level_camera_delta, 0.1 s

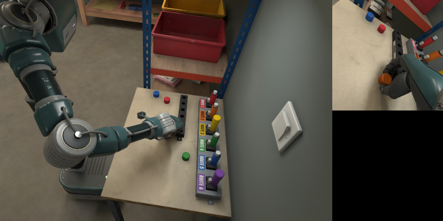R 64 767 536, 0 100 1, 43 -1 90, 27, tips 15 24 124, 23 66 126, 7 66 126, -10 41 66, -21 39 59. Base. Camera 786, 5 75 66, 100 -7 0

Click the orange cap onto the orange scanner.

R500500500500500500484t499500500i500499500m499496500l500500500 B500500500
